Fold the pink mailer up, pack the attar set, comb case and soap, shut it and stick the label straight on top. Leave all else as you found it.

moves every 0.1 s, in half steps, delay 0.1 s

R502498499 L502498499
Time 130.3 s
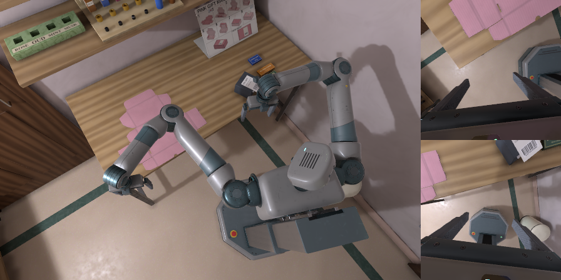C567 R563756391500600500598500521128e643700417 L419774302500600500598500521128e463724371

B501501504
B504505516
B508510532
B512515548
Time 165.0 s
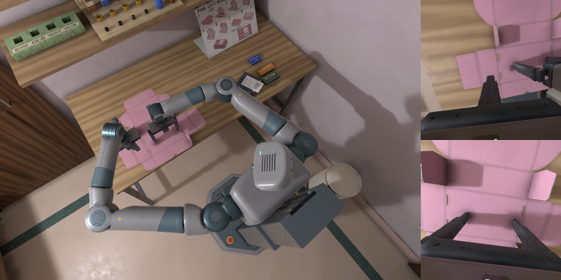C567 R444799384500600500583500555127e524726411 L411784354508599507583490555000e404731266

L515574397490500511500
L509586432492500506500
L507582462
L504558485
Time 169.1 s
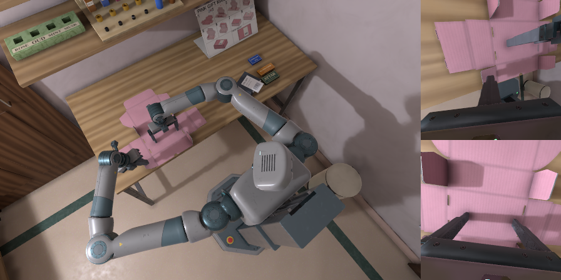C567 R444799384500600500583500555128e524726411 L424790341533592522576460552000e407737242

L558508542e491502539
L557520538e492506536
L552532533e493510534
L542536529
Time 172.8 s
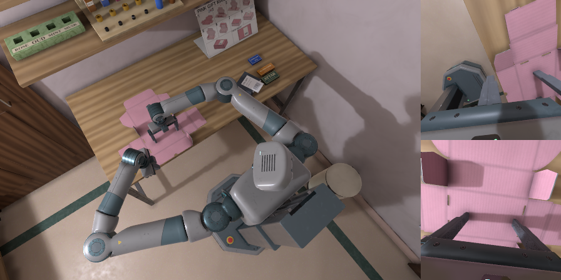C567 R444799384500600500583500555128e524726411 L438789334517598512464495593000e407732244

L499500503
hold
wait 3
L491498495499516503500
L483496492498532505500
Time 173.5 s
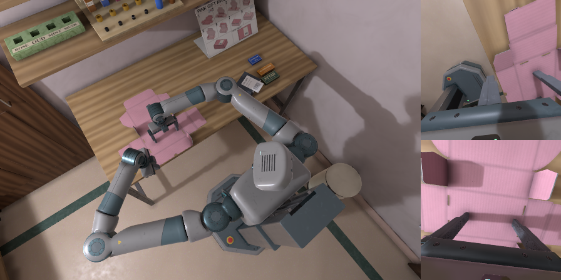C567 R444799384500600500583500555128e524726411 L438790334517598512464495593000e407732244

L475494489499546507500
L470492487500552509500
L468492488500554509500
L468492488500556509500e499494503
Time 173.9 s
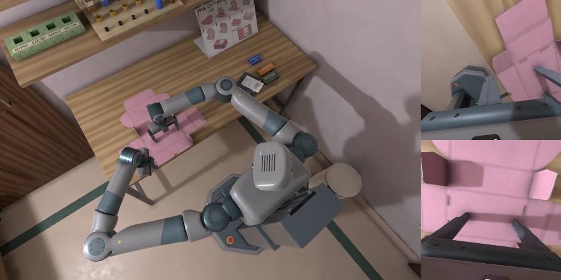C567 R444799384500600500583500555128e524726411 L435789332516598509483494598000e407732244

L467494491500556509500e499490507
L466496493500554509500
L465498496500554509500
L467500500500554509500
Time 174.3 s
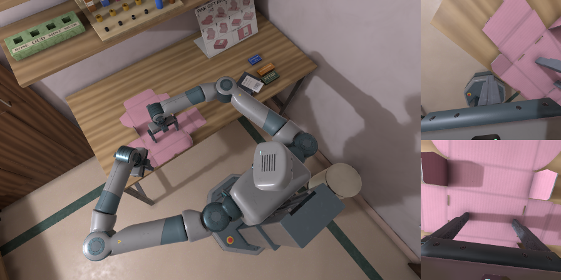C567 R444799384500600500583500555128e524726411 L430788331513599505512494599000e406731245

L467502504501554511500
L468502508501556511500
L467504509501556511500
L467506510500554509500
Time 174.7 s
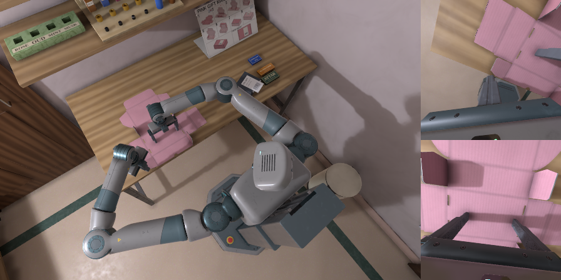C567 R444799384500600500583500555128e524726411 L424788331509600502540495591000e406731247

L468508512500554509500
L468508512500554509500
L471510513500554509500
L473516512501552508500
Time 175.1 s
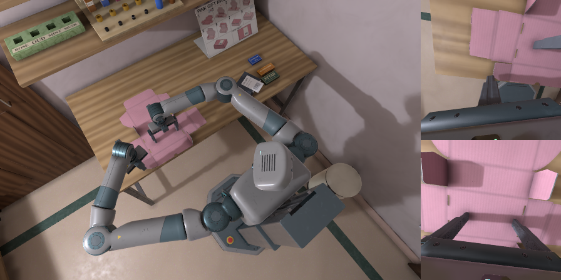C567 R444799384500600500583500555128e524726411 L419789333505600500565497576000e406731249

L475536513501540508500
L479554512502526504500e498514501
L487552510509514491500
L497538508518506476500
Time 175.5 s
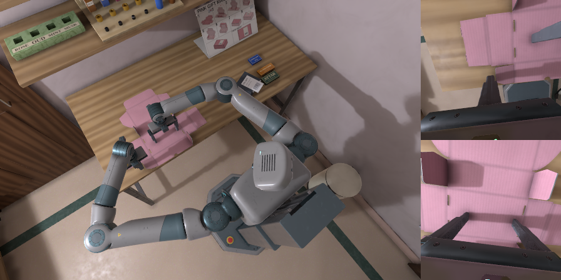C567 R444799384500600500583500555128e524726411 L415794335501600500581499558000e405733251

L508520507525502464500
L514506511530500460500
L520496515529498458500
L524486518528498461500
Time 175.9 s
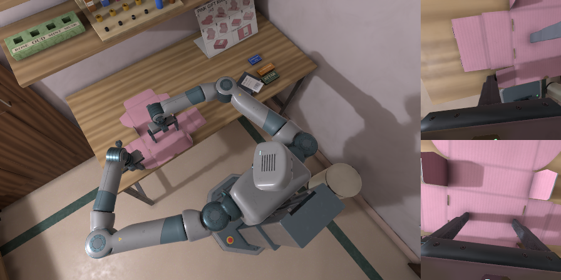C567 R444799384500600500583500555128e524726411 L415799336516598509581482555000e406736245

L527470521522498470500
L533458524
L543452531
L551458536
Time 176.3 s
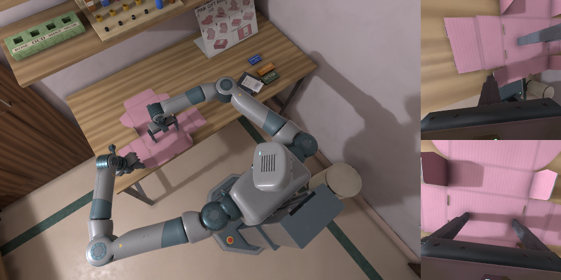C567 R444799384500600500583500555128e524726412 L418795338532592522576461552000e408737240

L555468539
L554478537
L542488529
hold
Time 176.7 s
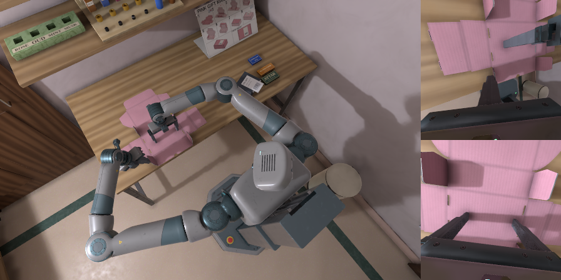C567 R444799384500600500583500555128e524726411 L426790344533592522576460552000e407736244

hold
hold
hold
hold
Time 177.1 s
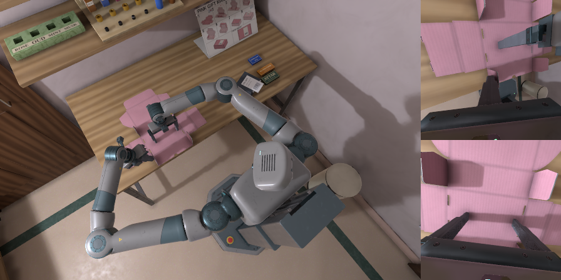C567 R444799384500600500583500555128e524726411 L429789346533592522576460552000e406736246

L518504511e497494512
L535510524
L548522533
L549530535
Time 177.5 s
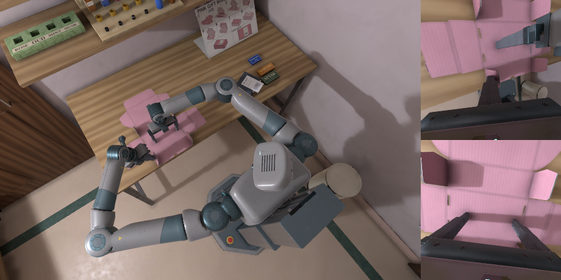C567 R444799384500600500583500555128e524726411 L432790347533592522575460552000e406735247

L542536529
L535538524
L525534515
L516528510
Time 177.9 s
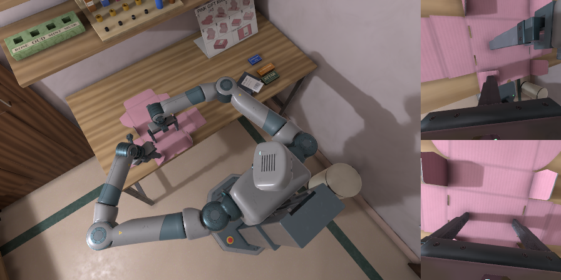C567 R444799384500600500583500555128e524726411 L438795352533592522575460552000e405737252

L509518505
L503508503499498498500
L500492500495486498500
L497476497490472498500
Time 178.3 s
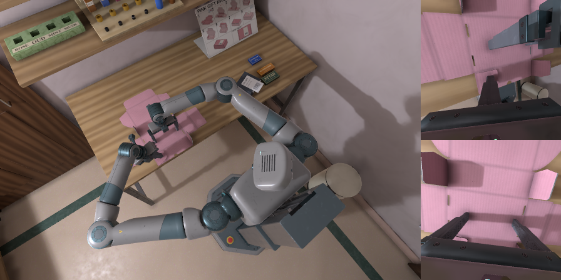C567 R444799384500600501583500555128e524726411 L439797352533592522575460552000e405738254

L493458494488460497500
L489446494485454496500
L488442492485454496500
L489442494483454497500
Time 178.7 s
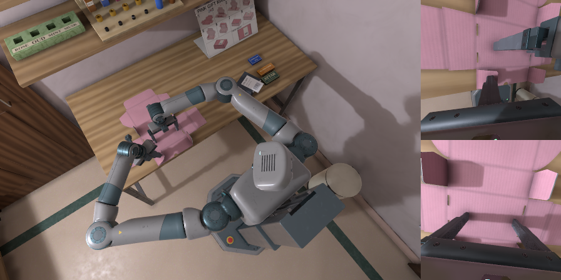C567 R444799384500600500583500555128e524726411 L438791352530593523563463569000e405736253

L489442490483452497500
L492444486483452497500
L496450476483452497500e503466492
L499458465483452497500e504470480
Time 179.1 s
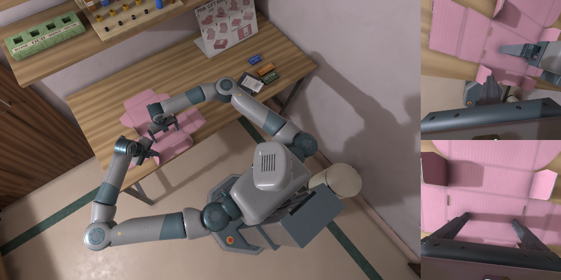C567 R444799384500600500583500555128e524726411 L436783350526594522542469585000e405732253

L506470455483452497500
L509480448483452497500
L512490444483452497500
L514496443483454497500
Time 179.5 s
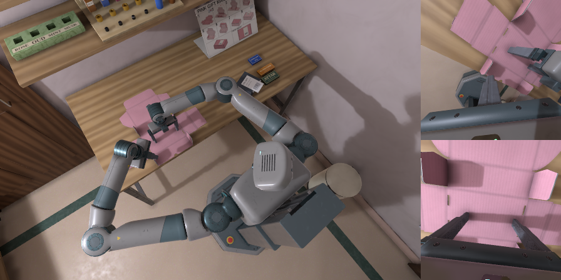C567 R444799384500600500583500555128e524726411 L437778343522595520519476595000e406728249

L512510449483454497500
L511524456482454495500
L506538469482452495500
L503548483482452495500
